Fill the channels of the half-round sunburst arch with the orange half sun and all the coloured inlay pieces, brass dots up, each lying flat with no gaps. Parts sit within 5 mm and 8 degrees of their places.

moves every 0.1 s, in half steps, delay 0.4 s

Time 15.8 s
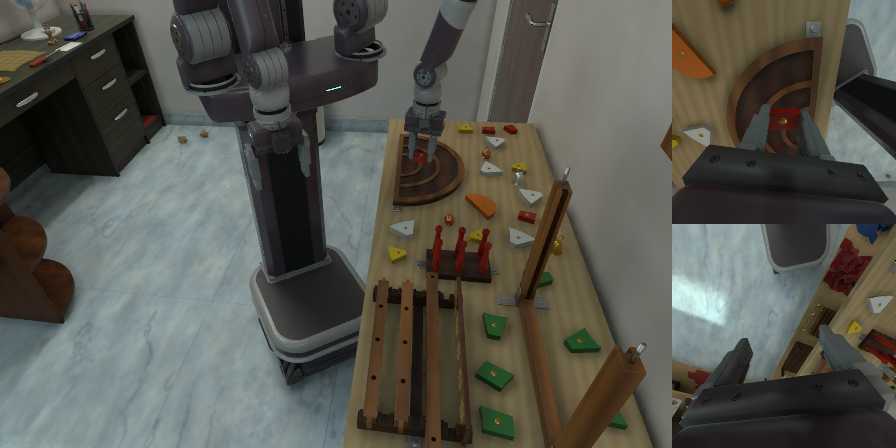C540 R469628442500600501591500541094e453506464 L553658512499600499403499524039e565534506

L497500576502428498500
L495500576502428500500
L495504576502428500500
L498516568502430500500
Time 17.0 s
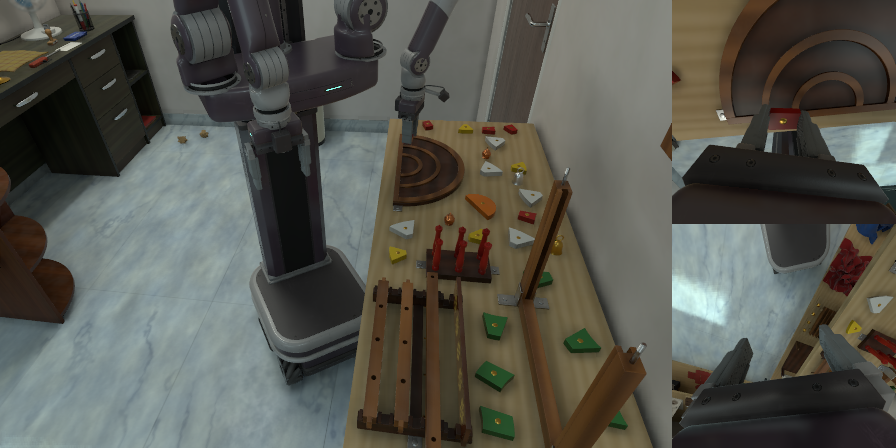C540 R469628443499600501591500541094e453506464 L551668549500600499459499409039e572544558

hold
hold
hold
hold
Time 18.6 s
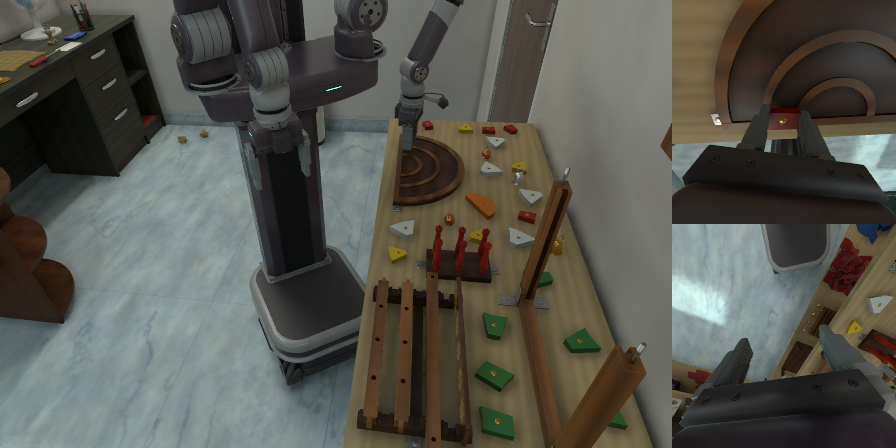C540 R469628442499600501591500541094e453506464 L552673550501600500461500408039e573551559

L496506500
L496504500
hold
L498500500
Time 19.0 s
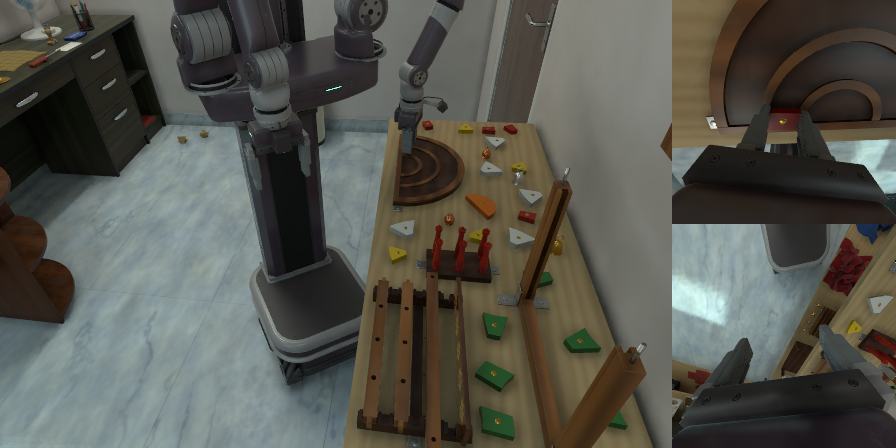C540 R469628442499600501591500541094e453506464 L552676550501600500462501408039e573555559

hold
hold
L498498500500500500510
L498498500500500500507
hold
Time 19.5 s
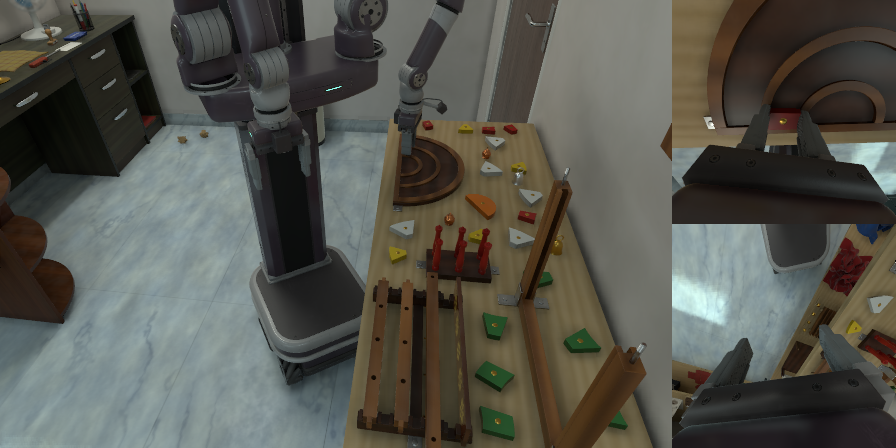C540 R469628442499600501591500541094e453506464 L552677550501600500463500407039e573556560

hold
L498496498
L498484498
L502468500
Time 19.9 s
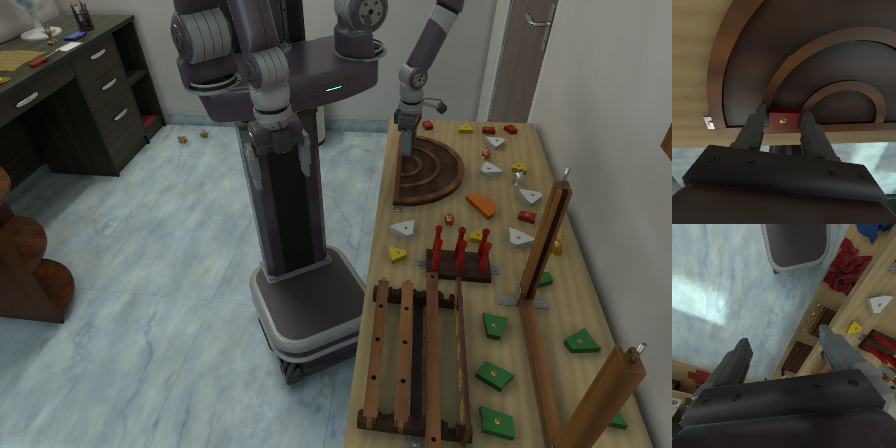C540 R469628442499600501591500541094e453506464 L551677550501600500463500407046e573556560

L516452496500508500500
L534444486500520500500
L564458474500534500500
L588478467500544500500
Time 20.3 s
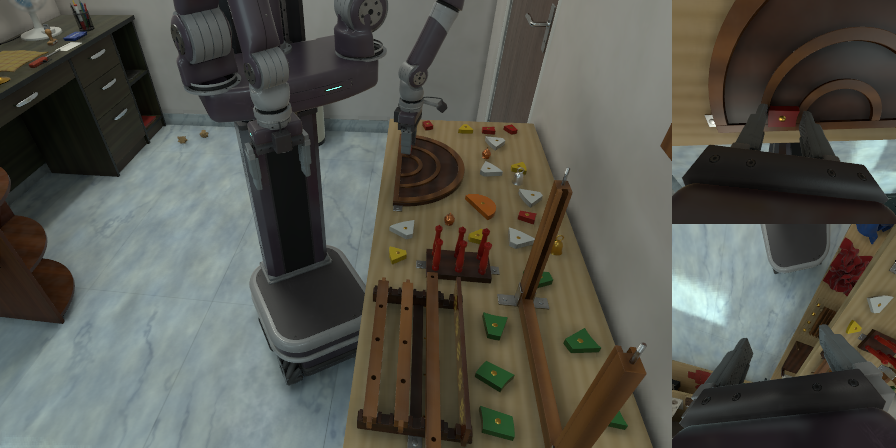C540 R469628442499600501591500541094e453506464 L551675550501600500463500407046e573554559

L600492461500550500500
L606498461500552500500
L606498461498550500500
L604498461498550500500
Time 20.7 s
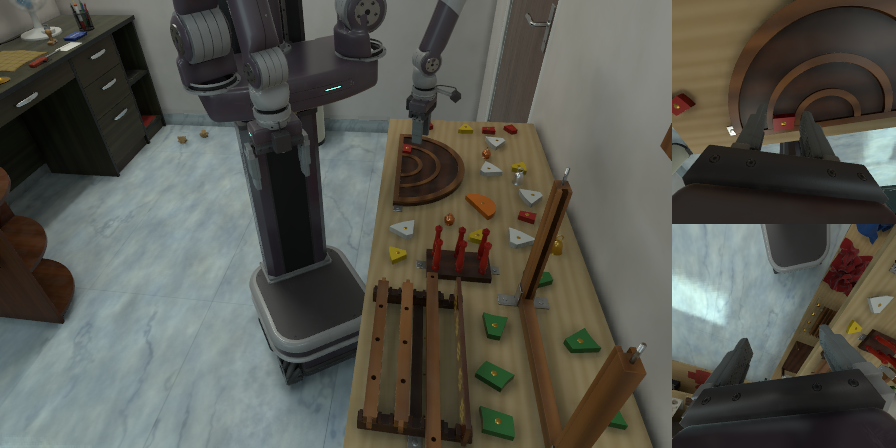C540 R469628442499600500591500541094e453506464 L562665546501600500446501416046e574541551

Re500500498 L602500461500552498500e516512464
L602500461500550498500
L600498459498550500500
L602498461498550500500
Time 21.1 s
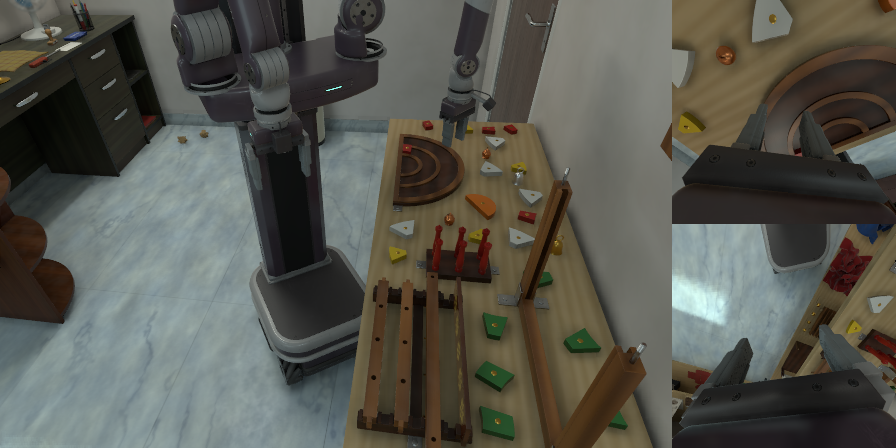C540 R469628442499600501591500541094e453506464 L585665537500600500419500441046e578539538

L598500463498548498500
L588498465498544498500
L568498472500534498500
L546498482500524498500
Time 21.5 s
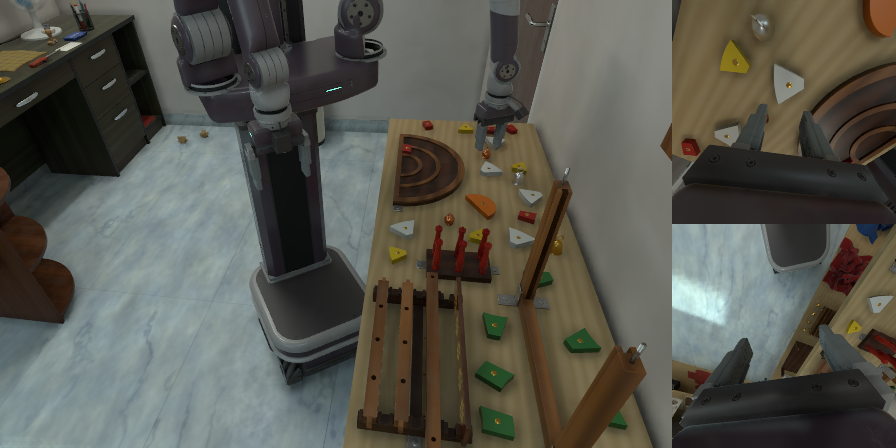C540 R469628442499600501591500541094e453506464 L611665528499600500402499481046e584544530

L524498492
hold
hold
hold
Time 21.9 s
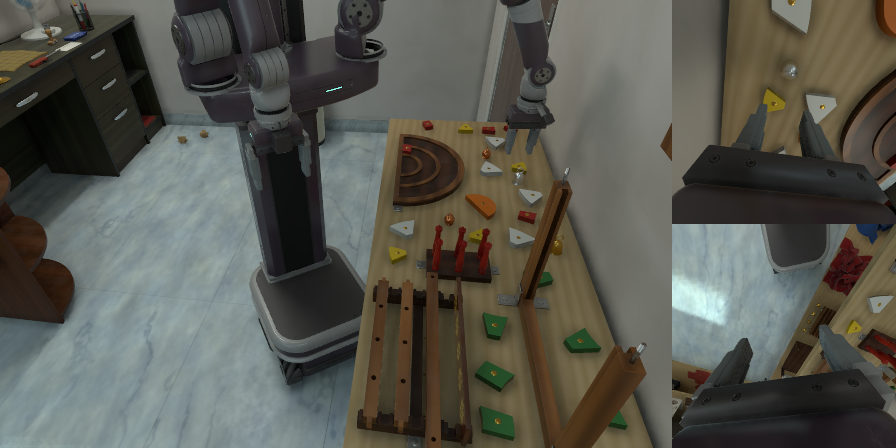C540 R469628442499600501591500541094e453506464 L626665521500600500400500508046e588551526

hold
hold
L498514502500502500506
L500530504
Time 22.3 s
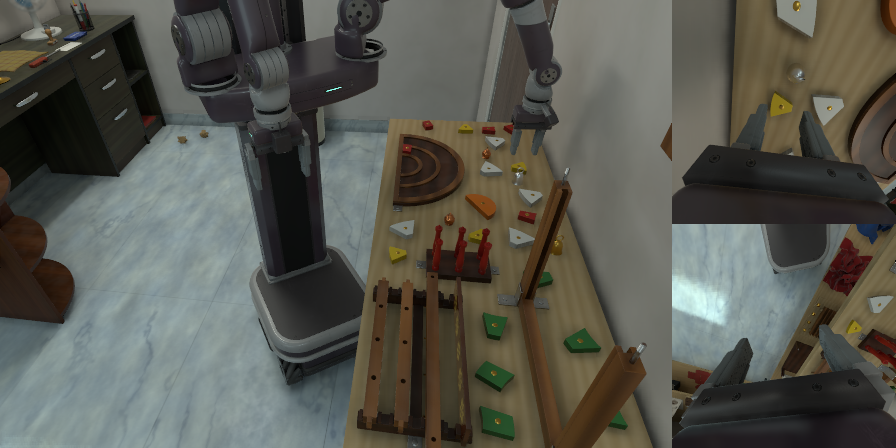C540 R469628442499600501591500541094e453506464 L627665521500600500400500509046e588551526

L500540504
L500544502
L498540502
L496530502
L496522502500502498500
